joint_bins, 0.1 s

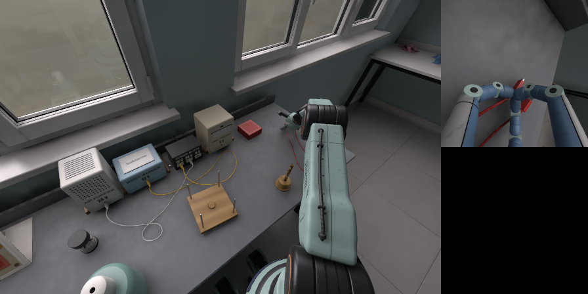R joints 53 66 55 49 24 3, 486 -619 20, 50 -33 -80, -13 -94 31, 2, tips 0 -10 133, 5 3 129, -8 7 133. Torso joints 212. Base. Camera 41 165 720, 56 -39 -74, -57 -82 0

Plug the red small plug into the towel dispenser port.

128 126 129 126 129 129 0 128 129 128 128 127 128 128 128 128 128 128 128 128
